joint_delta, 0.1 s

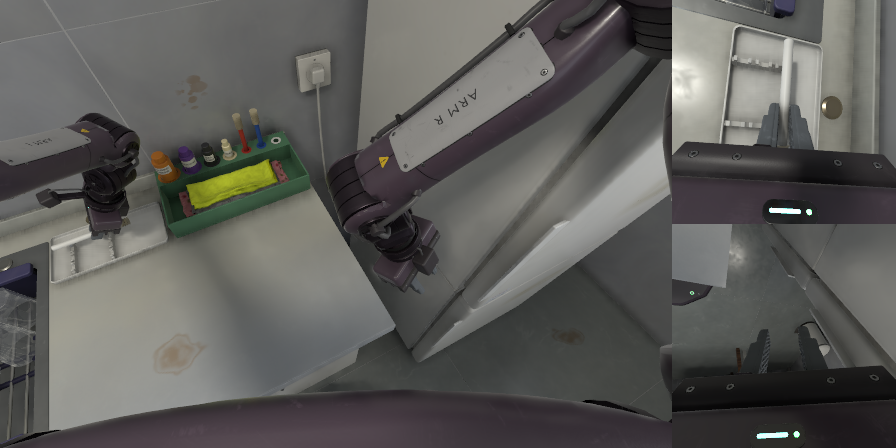R joints 121 2 -139 116 -64 20 -41, 363 -171 128, -8 -47 -88, 75 -61 26, 32. L joints 86 36 -126 51 -73 -12 50, 547 520 48, -7 59 -81, 89 40 22, 11. Torso joints 760. Base. Camera 128 -1 659, 56 -3 -83, -5 -100 0

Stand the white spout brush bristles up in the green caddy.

L539549529567492489542497 B500500500
